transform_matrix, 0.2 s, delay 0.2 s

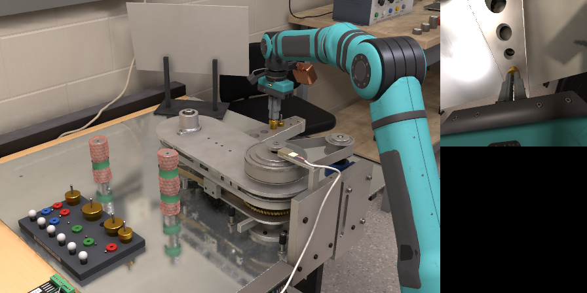R 104 -868 98, 0 0 -100, 43 -90 0, 5. Base. Camera 638 534 730, -22 -87 -45, -97 25 0
matrix: 0.902 0.432 0.005 0.104 0.432 -0.902 0.004 -0.868 0.006 -0.002 -1.000 0.098; gripper: 0.005
base: 0.000 0.000 0.000

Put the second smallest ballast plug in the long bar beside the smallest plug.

matrix: 0.902 0.432 0.005 0.103 0.432 -0.902 0.005 -0.867 0.006 -0.002 -1.000 0.086; gripper: 0.000
